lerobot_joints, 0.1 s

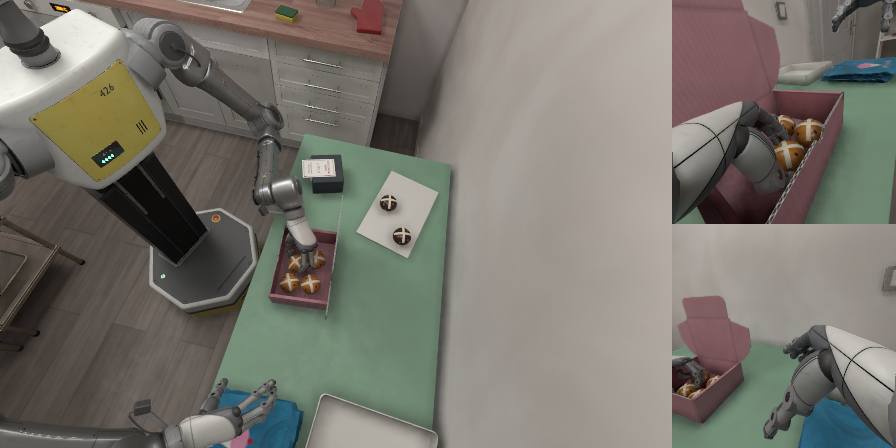R joints 58 69 -89 77 12 36 105, 696 -281 178, -6 71 -71, 87 39 31, 104, tips 9 -10 133, 25 112 135, 6 113 135, -11 113 131. L joints 19 30 -44 111 19 -51 49, 589 56 31, 6 -42 -91, -95 26 -18, 46, tips 13 -18 134, 26 -80 135, 7 -81 135, -11 -45 64. Torso joints 804. Base. Camera 829 -201 976, -19 41 -89, 85 52 6
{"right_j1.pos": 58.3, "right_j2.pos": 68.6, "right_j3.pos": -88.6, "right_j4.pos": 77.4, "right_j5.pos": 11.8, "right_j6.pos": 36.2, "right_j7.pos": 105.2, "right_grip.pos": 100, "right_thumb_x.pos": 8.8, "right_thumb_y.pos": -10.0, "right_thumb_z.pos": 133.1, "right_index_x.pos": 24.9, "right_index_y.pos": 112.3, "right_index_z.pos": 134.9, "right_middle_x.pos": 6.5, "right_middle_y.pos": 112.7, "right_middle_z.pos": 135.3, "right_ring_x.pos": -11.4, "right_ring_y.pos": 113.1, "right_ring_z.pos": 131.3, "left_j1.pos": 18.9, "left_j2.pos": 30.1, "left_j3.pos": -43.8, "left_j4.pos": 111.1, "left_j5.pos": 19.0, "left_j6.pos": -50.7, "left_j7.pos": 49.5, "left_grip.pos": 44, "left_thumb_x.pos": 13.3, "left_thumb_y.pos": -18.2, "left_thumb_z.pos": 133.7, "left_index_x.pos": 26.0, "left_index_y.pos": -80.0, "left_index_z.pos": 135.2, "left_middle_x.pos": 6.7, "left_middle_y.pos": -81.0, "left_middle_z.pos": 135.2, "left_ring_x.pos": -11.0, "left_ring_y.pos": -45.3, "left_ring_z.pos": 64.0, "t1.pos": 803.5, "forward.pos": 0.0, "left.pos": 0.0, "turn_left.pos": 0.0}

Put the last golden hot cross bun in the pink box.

{"right_j1.pos": 58.3, "right_j2.pos": 68.6, "right_j3.pos": -88.6, "right_j4.pos": 77.5, "right_j5.pos": 11.8, "right_j6.pos": 36.2, "right_j7.pos": 105.2, "right_grip.pos": 100, "right_thumb_x.pos": 8.8, "right_thumb_y.pos": -9.9, "right_thumb_z.pos": 133.1, "right_index_x.pos": 24.9, "right_index_y.pos": 112.2, "right_index_z.pos": 134.9, "right_middle_x.pos": 6.5, "right_middle_y.pos": 112.7, "right_middle_z.pos": 135.4, "right_ring_x.pos": -11.4, "right_ring_y.pos": 113.0, "right_ring_z.pos": 131.4, "left_j1.pos": 18.9, "left_j2.pos": 30.1, "left_j3.pos": -43.8, "left_j4.pos": 111.2, "left_j5.pos": 18.9, "left_j6.pos": -50.8, "left_j7.pos": 49.5, "left_grip.pos": 41, "left_thumb_x.pos": 12.8, "left_thumb_y.pos": -19.7, "left_thumb_z.pos": 134.2, "left_index_x.pos": 26.0, "left_index_y.pos": -80.0, "left_index_z.pos": 135.2, "left_middle_x.pos": 6.7, "left_middle_y.pos": -80.5, "left_middle_z.pos": 135.7, "left_ring_x.pos": -11.0, "left_ring_y.pos": -45.3, "left_ring_z.pos": 63.9, "t1.pos": 803.6, "forward.pos": -0.1, "left.pos": -0.3, "turn_left.pos": 0.0}
